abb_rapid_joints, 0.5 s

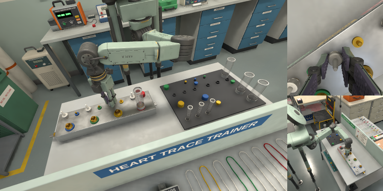R joints -19 97 77 112 78 99 121, 581 -271 74, 0 0 -100, 58 82 0, 24. Torso joints 605. Base. Camera 1040 -175 521, -69 11 -71, 26 96 -11
MoveAbsJ [-19.2,97.3,77.3,111.9,78.3,98.9,121.0], vmax, fine, tool0;
g_MoveTo 24.0;
Set_torso [605.4];
Set_base [0.0,0.0,0.0];

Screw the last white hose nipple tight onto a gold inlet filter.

MoveAbsJ [-19.7,98.7,78.1,112.0,77.4,97.6,144.4], vmax, fine, tool0;
g_MoveTo 14.5;
Set_base [-0.1,-0.1,0.0];
